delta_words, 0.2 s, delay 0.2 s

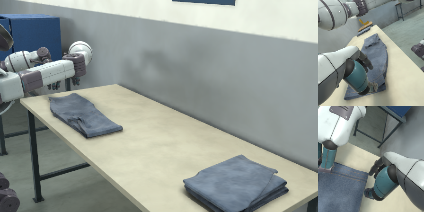R -547 620 2286, 12 96 -24, -42 27 87, 46, tips 22 25 153, 30 91 155, 5 91 154. L -699 638 2222, 8 97 -22, -70 22 68, 48, tips 21 -24 153, 30 -92 155, 5 -92 155. Base. Camera 733, 1 32 95, 100 -3 0

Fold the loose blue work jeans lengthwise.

R left 31 down 17 away 25 ccw 9 open 1t500500500i500501500m500500500 L left 7 down 14 away 2 tipaway 1 cw 7 tipright 5 open 1t500500500i500500500m500500500 B500500500
